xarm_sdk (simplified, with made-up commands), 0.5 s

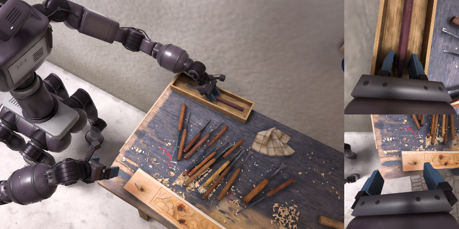R 691 -179 209, 25 63 -74, 95 0 32, 94. L 861 454 30, 65 1 -76, 2 -100 0, 36. Camera 1112 -437 1321, -25 45 -86, 86 51 2
right.set_servo_cartesian([690.9, -178.7, 208.6, 156.4, -36.6, 104.7])
right.set_gripper_position(850)
left.set_servo_cartesian([860.7, 454.4, 29.9, 180.0, -40.3, 1.3])
left.set_gripper_position(324)

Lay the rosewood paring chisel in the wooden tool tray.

right.set_servo_cartesian([690.9, -178.7, 208.9, 156.4, -36.5, 104.7])
left.set_servo_cartesian([859.2, 454.4, 41.2, 180.0, -40.4, 1.4])
left.set_gripper_position(422)
